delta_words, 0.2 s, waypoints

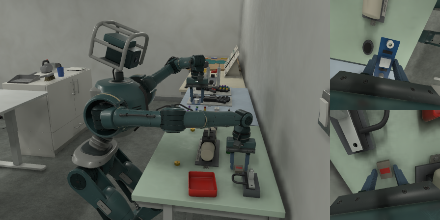R 300 580 1072, 0 100 0, -98 0 19, 45. L 168 416 1497, 0 100 0, -98 0 19, 43. Base. Camera 598, 0 30 95, 100 0 0

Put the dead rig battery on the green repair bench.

R up 3 tipaway 0 L right 0 close 3 B500500500
